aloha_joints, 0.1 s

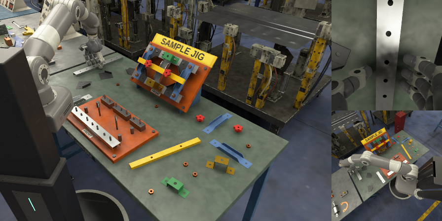R joints 1 69 11 52 -29 68 -63, 798 49 27, 2 2 -100, 62 78 3, 59, tips 0 -42 175, 30 40 178, 0 40 178, -30 41 178. Torso joints 839. Base. Camera -687 -563 812, 80 8 -60, 11 -99 1
[0.025, 1.201, 0.186, 0.915, -0.504, 1.191, -1.096, 0.39, 0.000, -0.042, 0.175, 0.030, 0.040, 0.178, 0.000, 0.040, 0.178, -0.030, 0.041, 0.178, 0.839, 0.000, 0.000, 0.000]

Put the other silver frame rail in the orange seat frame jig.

[0.023, 1.202, 0.185, 0.919, -0.504, 1.181, -1.090, 0.33, 0.000, -0.038, 0.175, 0.030, 0.035, 0.178, 0.000, 0.035, 0.178, -0.030, 0.036, 0.178, 0.839, 0.000, 0.000, 0.000]
